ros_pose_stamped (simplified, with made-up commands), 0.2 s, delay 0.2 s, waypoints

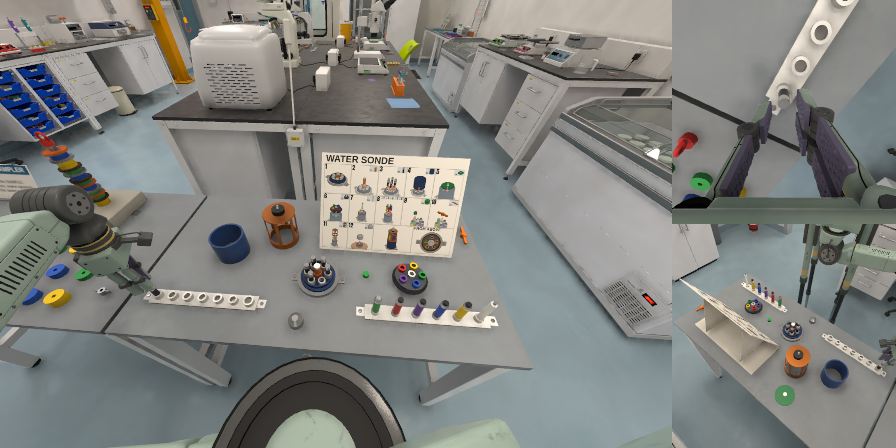R 637 379 84, 0 0 -100, -98 -20 0, 26. Base. Camera 235 -20 581, 68 -17 -71, -24 -97 0
pose: {position: {x: 0.6370, y: 0.3787, z: 0.0837}, orientation: {x: -0.775, y: 0.631, z: 0.001, w: 0.001}}
gripper: {position: 0.0257}
base: {forward: 0.0000, left: 0.0000, turn_left: 0.000}

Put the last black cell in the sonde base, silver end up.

pose: {position: {x: 0.6370, y: 0.3787, z: 0.0817}, orientation: {x: -0.775, y: 0.631, z: 0.002, w: 0.004}}
base: {forward: 0.0002, left: -0.0006, turn_left: 0.000}
